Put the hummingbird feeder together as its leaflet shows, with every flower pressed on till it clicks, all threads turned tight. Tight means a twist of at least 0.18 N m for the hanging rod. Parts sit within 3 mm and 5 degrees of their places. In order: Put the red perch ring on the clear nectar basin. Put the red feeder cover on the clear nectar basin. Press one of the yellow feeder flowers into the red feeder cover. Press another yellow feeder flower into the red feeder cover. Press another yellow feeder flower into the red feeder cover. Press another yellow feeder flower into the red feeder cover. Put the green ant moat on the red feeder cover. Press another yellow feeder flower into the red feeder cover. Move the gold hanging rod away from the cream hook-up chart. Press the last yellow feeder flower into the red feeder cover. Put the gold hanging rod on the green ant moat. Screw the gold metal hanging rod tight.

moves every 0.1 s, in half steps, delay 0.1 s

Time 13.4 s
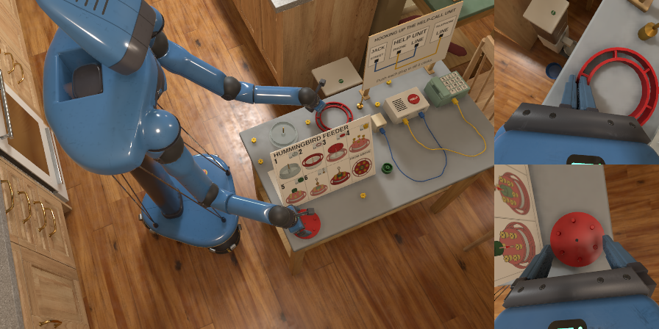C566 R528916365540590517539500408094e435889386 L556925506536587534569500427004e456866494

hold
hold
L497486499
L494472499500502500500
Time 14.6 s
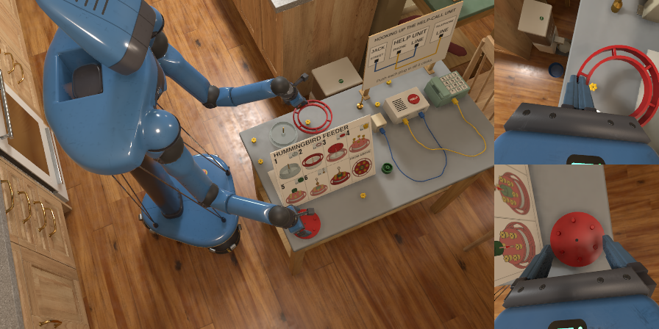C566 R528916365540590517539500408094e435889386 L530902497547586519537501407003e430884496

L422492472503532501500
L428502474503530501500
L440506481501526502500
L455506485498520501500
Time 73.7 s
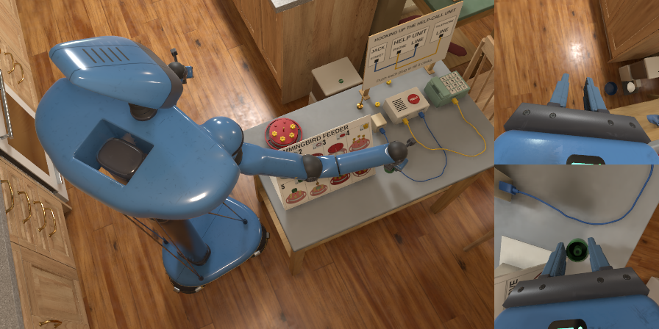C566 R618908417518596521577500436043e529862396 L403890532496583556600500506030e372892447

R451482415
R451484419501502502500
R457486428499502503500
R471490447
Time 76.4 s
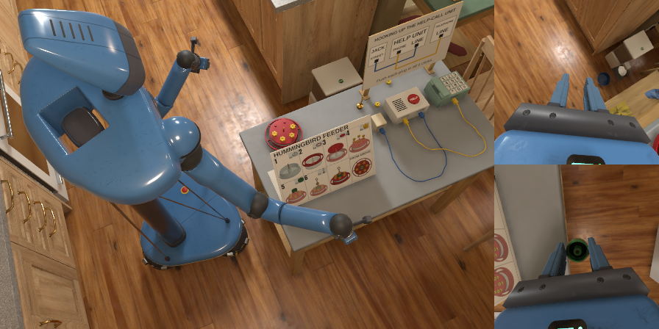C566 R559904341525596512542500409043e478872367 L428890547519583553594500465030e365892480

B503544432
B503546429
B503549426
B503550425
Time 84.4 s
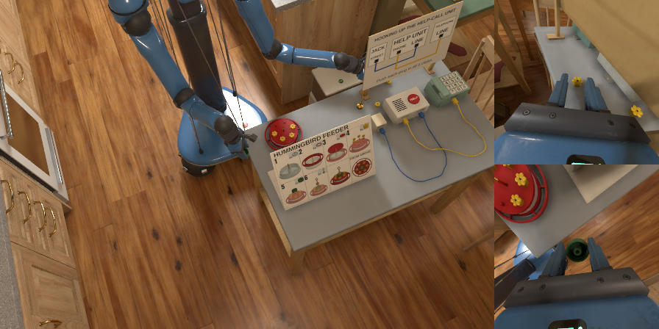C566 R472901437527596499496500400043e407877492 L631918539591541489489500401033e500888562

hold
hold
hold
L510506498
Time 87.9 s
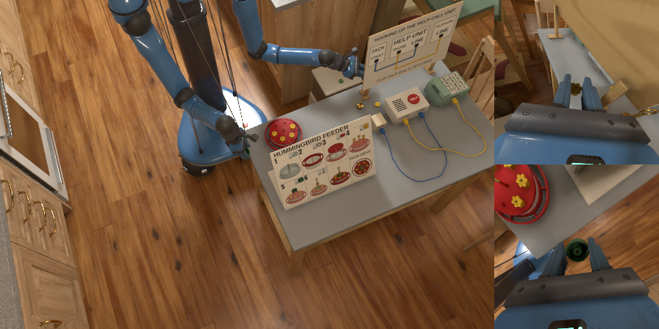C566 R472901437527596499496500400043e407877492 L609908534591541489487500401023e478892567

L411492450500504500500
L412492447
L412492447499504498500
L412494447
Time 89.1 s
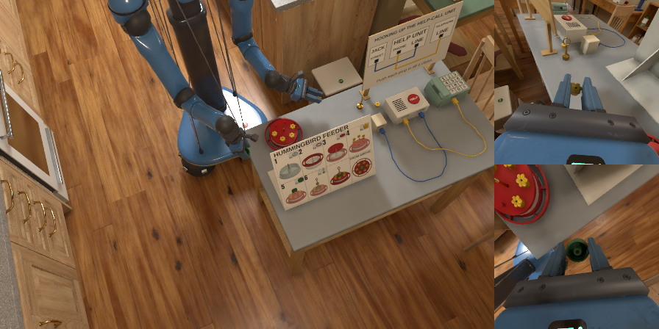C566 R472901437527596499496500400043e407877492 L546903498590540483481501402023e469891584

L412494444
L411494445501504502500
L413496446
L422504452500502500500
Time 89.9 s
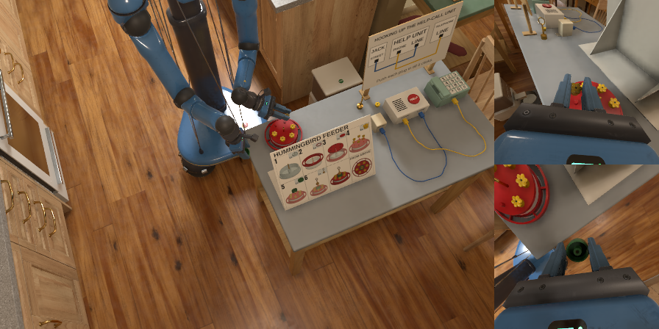C566 R472901437527596499496500400043e407877492 L517905481590540480478501402023e474892571

L495520496
L499510498
L500502500500502500500
hold
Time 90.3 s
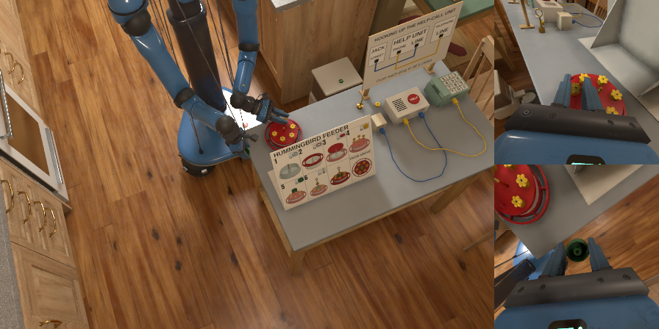C566 R472901437527596499496500400043e407877492 L516909480589540480477501403023e474892571

hold
L500502500
L497504499
L497506499
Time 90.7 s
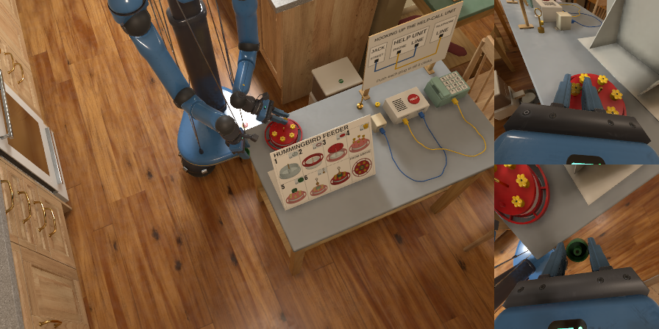C566 R472901437527596499496500400043e407877492 L516910480589540479477501403023e474892571

L500510500
L500514500
L500514500
L500512500
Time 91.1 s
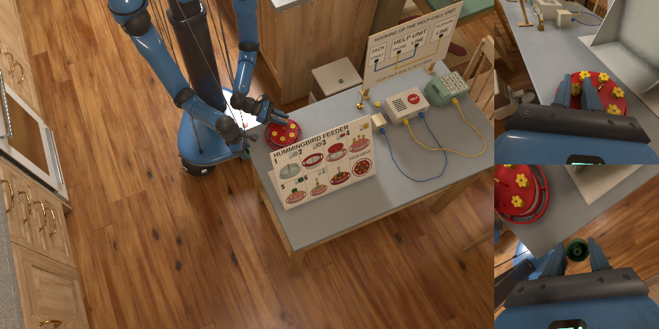C566 R472901437527596499496500400043e407877492 L516912480589540479477500403023e474892571

L500512500
R502500499 L500514500
L500516500
hold
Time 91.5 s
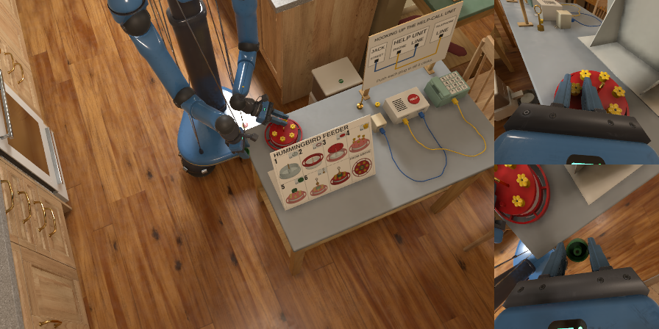C566 R472901437527596499496500400043e407877492 L515912480590538479477500403023e474892571

hold
L501510502
L501506502
L501498502
L500492500
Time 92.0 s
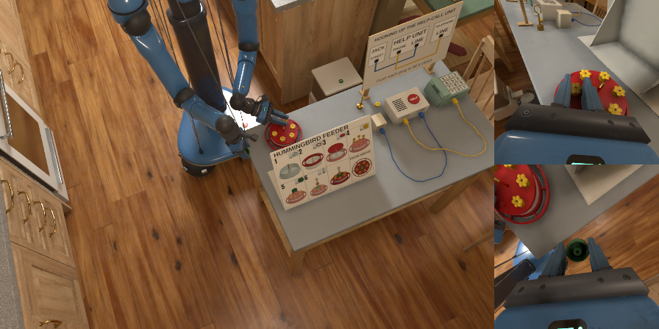C566 R472901437527596499496500400043e407877492 L515912480589539479477500403023e474892572

L500490500
hold
hold
hold
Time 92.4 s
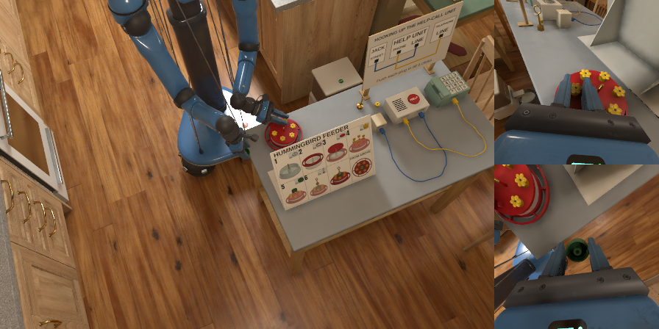C566 R472901437527596499496500400043e407877492 L515911480589540479477501403023e474892571

L500506500
L500512500500500500510
L500508500500500500507
hold
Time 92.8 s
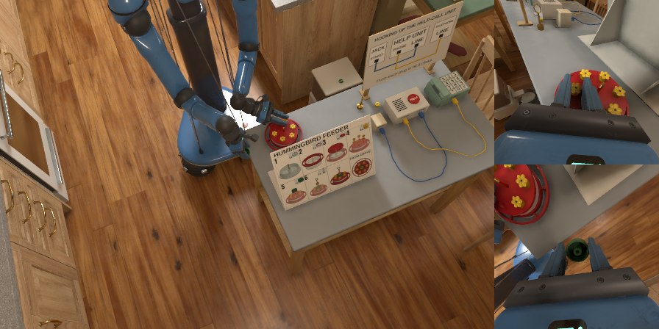C566 R472901437527596499496500400043e407877492 L516912480589540479477500403023e474892571

hold
L500500500
hold
hold
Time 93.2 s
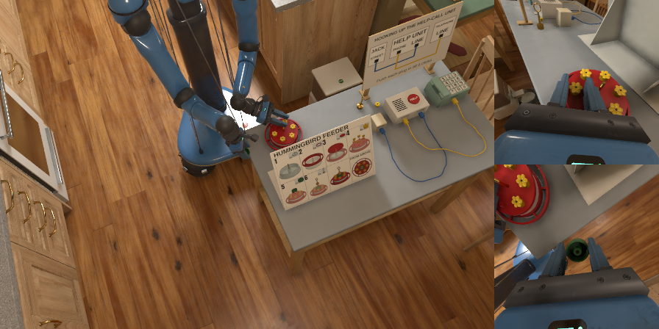C566 R472901437527596499496500400043e407877492 L516913480589540479477501403030e474892571

hold
hold
L500486500
L504472502
L522456507501496504500
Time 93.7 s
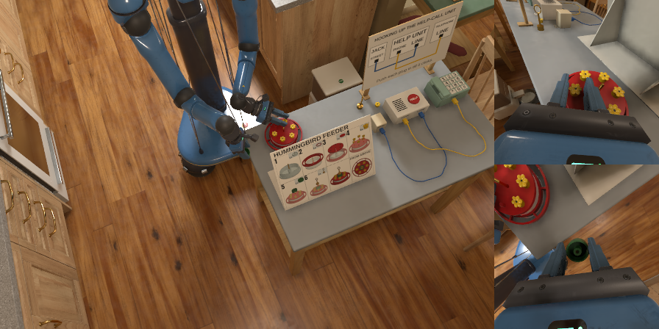C566 R472901437527596499496500400043e407877492 L517909480589541479477501403030e474892571

L544448514500492507507
L571470521499488513500
L590498528499484516500
L599510531500482517500
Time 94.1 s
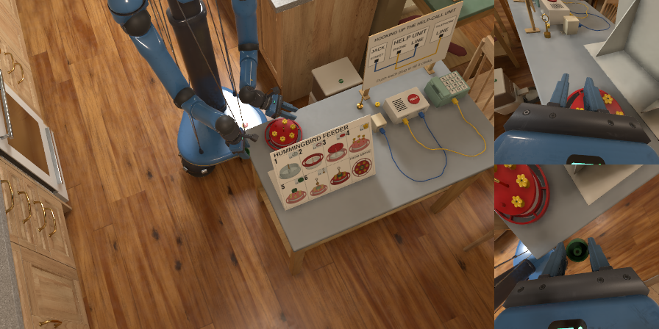C566 R472901437527596499496500400043e407877492 L531903484586548487486499401037e473892570

L599512531500482517500
L598512529500482517500
L598512529500482517500
L599512531500482517500
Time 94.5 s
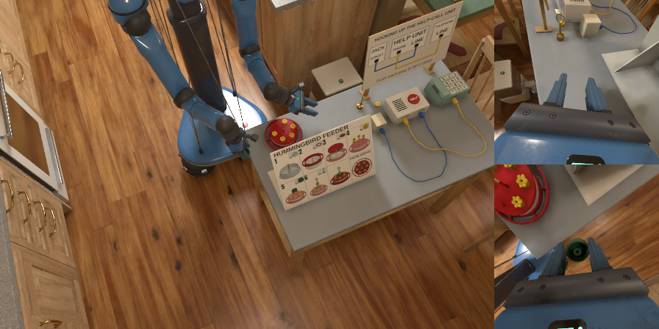C566 R472901437527596499496500400043e407877492 L553906491580560498500497400037e476892563

L599514531500482517500
L598514529500482517500
L598512529500482517500
L597512530500482517500
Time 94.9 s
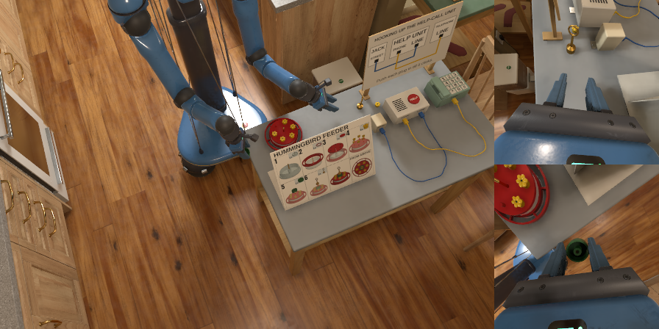C566 R472901437527596499496500400043e407877492 L578909498569571510515498401037e486890553

L593514528500482517500
L579516523500486514500
L561516518500490510500
L540518511499494506500
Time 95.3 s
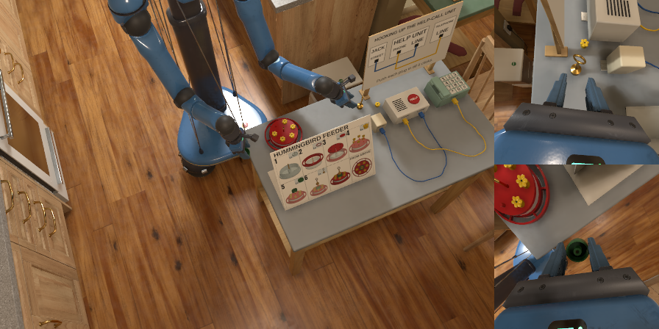C566 R472901437527596499496500400043e407877492 L593913503561577516525500403037e499886546

L521518505
L507512503
hold
hold
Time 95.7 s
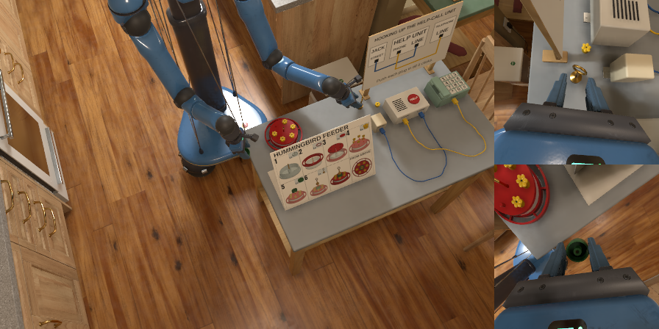C566 R472901437527596499496500400043e407877492 L596915504561578516525500403037e501885545

hold
hold
L507510503
L511520505
L515526504
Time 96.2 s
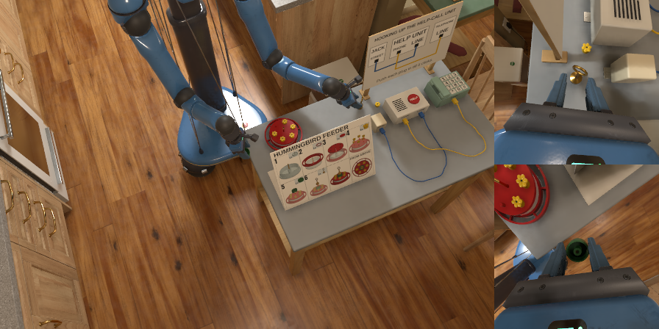C566 R472901437527596499496500400043e407877492 L598918504561578516525500403037e501885545

L518532505
L515530504
L512522504
L507512503
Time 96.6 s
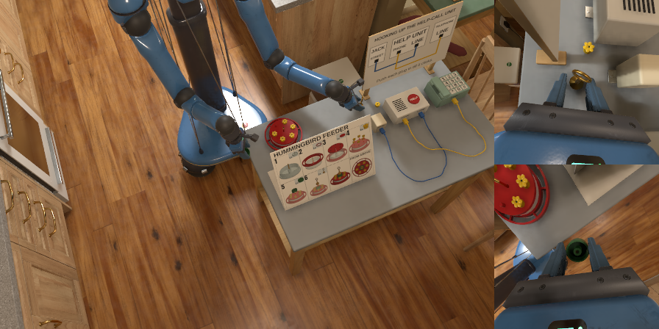C566 R472901437527596499496500400043e407877492 L601924505561578516525500403037e503884545

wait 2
L498498501500500500463
hold
L500500500
hold
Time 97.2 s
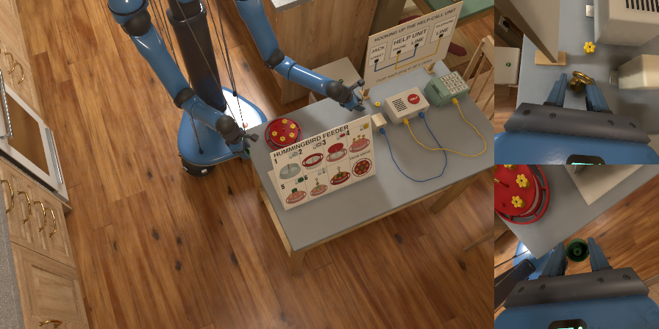C566 R472901437527596499496500400043e407877492 L601924505561578516525500403032e503884545

hold
hold
hold
hold
L494490499
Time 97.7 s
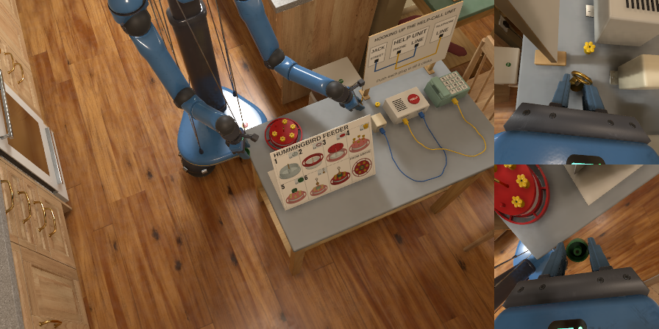C566 R472901437527596499496500400043e407877492 L601924505561578516525500403027e503884545

L489478498
L485470496
L482466495
L479464495
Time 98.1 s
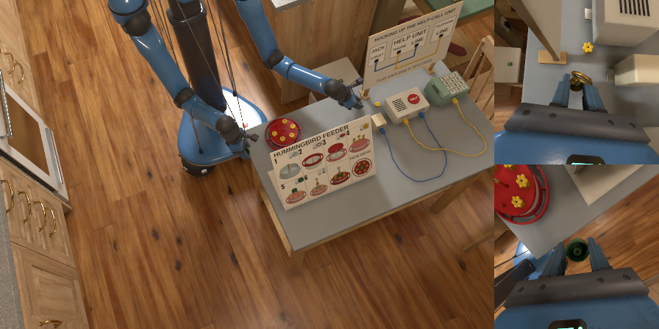C566 R472901437527596499496500400043e407877492 L598919504561578516525500403027e501885545

L478464493
L470474489
L459488482
L442504472
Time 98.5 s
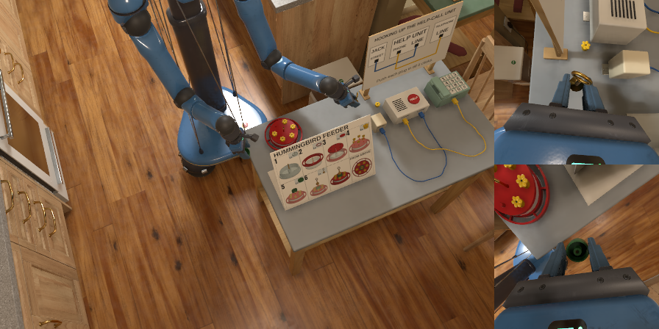C566 R472901437527596499496500400043e407877492 L591913502561578516525500403027e498886545

L430518466
L432524465
L443524471
L463526482
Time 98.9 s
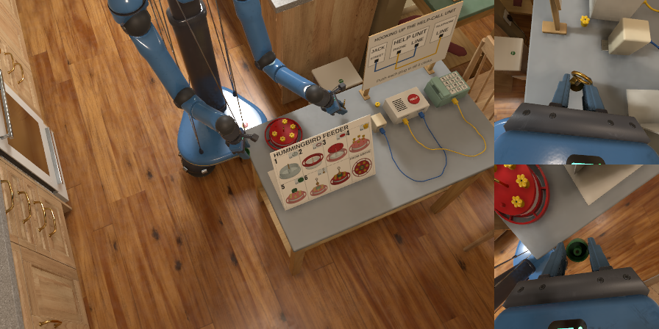C566 R472901437527596499496500400043e407877492 L576918494561578516526500403027e491888546

L482528491
L492526496
L497522499500500500515
L500512500
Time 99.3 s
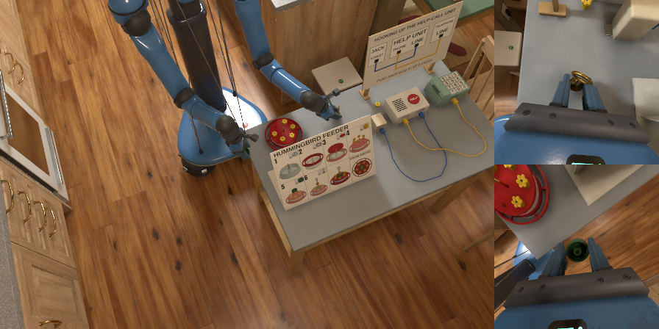C566 R472901437527596499496500400043e407877492 L574924493561578516526500403027e490888547

hold
hold
hold
hold
L498488501
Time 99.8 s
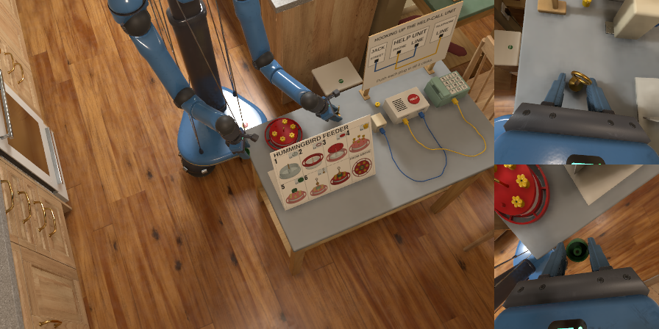C566 R472901437527596499496500400043e407877492 L574924493561578516526500403042e490888547

L498474501
L500452500
L502432499
L507418503
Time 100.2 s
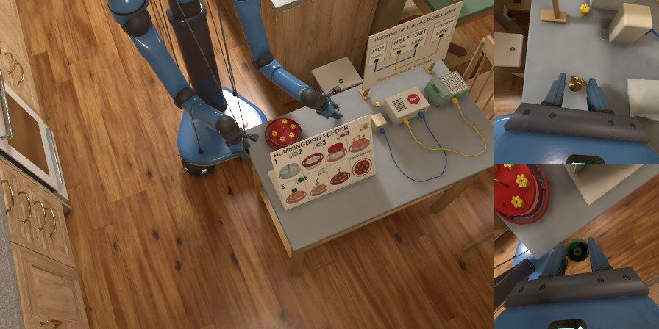C566 R472901437527596499496500400043e407877492 L574914493561578516525500403042e491888545

L516416506499498503503
L544436504498496508500
L574462502496494512500
L589480502496494512500
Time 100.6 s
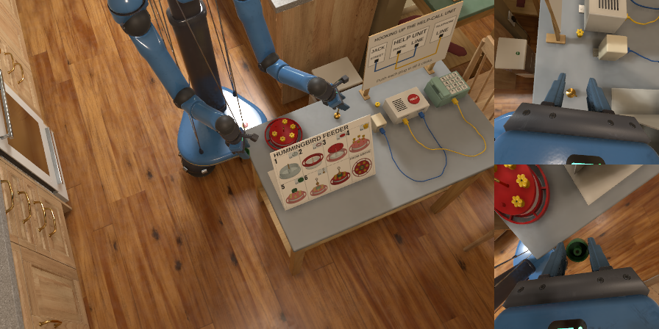C566 R472901437528596499496500400043e407877492 L583900494556581516528500404042e501883539

L592490507496494512500
L589504516495494513500
L585516524495494513500
L578526531496496512500
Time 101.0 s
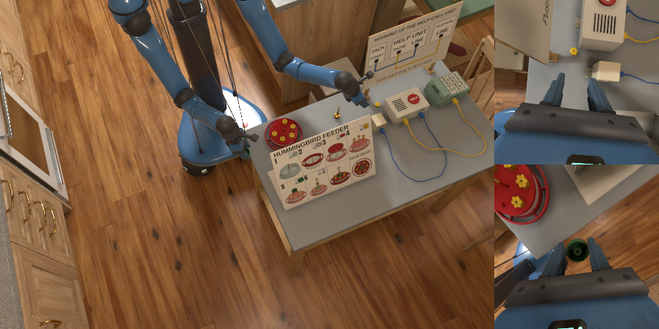C566 R472901437527596499496500400043e407877492 L604901497546587516533500406045e517874534

L570534534495496511500
L551538528496496508500
L533534519496498505500
L520530511
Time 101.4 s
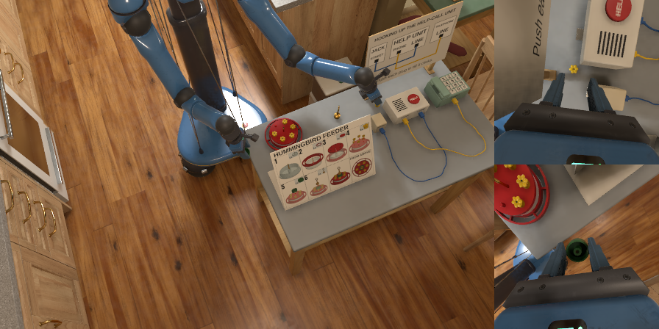C566 R472901437527596499496500400043e407877492 L616908503539591515535500406045e526869536

L509524506
L504512502
hold
hold
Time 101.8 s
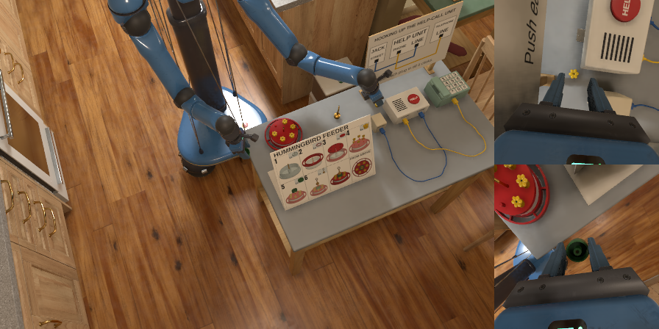C566 R472901437527596499496500400043e407877492 L617912504540591515535500406045e526868536

hold
L501508502
L504520502
L507530503
L509534503
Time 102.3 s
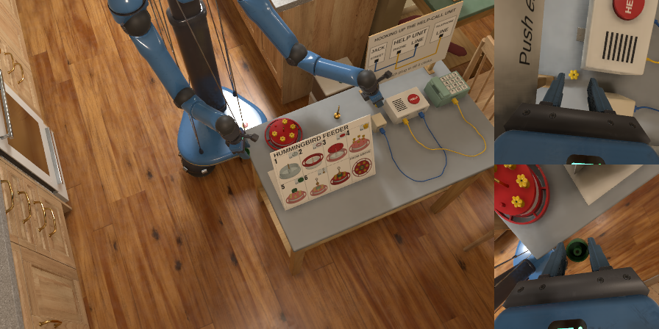C566 R472901437527596499496500400043e407877492 L618916504540591515535500406045e526868536

L509536503
L509534503
L507528503
L504522502
